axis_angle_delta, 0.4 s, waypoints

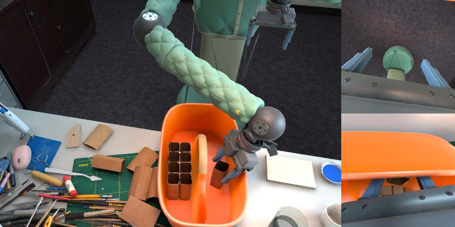R 980 39 92, 19 -41 -89, 90 43 -1, 65. L 579 134 286, 0 0 -100, 0 -100 0, 110. Camera 1423 -26 797, -66 -13 -74, -20 98 0

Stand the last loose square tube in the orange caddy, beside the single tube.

right position: 0.0 -1.6 11.3; rotation: 0.95 0.18 -0.25 5.6
